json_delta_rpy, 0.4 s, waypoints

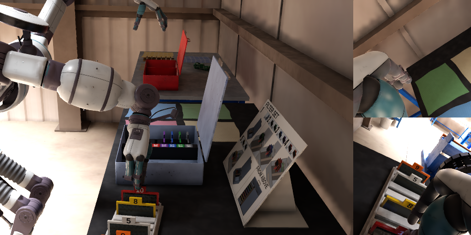R 687 -692 953, 0 -3 -100, -25 -97 3, 2, tips 22 42 153, 24 75 155, 9 54 93. L 686 307 1282, 0 0 -100, -100 0 0, 119, tips 21 13 152, 30 -130 154, 6 -130 154. Base. Camera 745 -1747 1535, 4 94 -34, 100 -3 3

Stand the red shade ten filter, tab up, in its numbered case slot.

{"right": {"position": {"x": -0.7, "y": 0.7, "z": -8.8}, "rotation": {"roll": 0.0, "pitch": -0.1, "yaw": 0.6}, "thumb": {"thumb_x": -0.1, "thumb_y": -0.3, "thumb_z": 0.0}, "index": {"index_x": -0.2, "index_y": -0.2, "index_z": -0.1}, "middle": {"middle_x": 0.0, "middle_y": 0.0, "middle_z": 0.1}}, "left": {"position": {"x": 0.0, "y": 0.1, "z": -0.3}}, "base": {"forward": 0.0, "left": -0.8, "turn_left": 0.0}}
